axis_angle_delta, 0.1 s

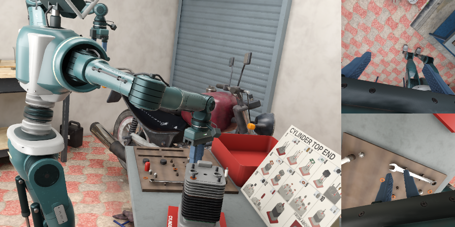R 392 -446 113, 0 -1 -100, -98 -20 0, 24. L 356 348 372, 0 0 -100, 0 -100 0, 110. Base. Camera -396 -1345 592, 57 78 -26, 82 -56 12

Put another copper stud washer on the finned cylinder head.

right position: 3.2 3.6 -3.2; rotation: 0.02 -0.06 1.00 8.0
left position: 0.0 0.0 0.0
base: 0.0 0.0 0.0
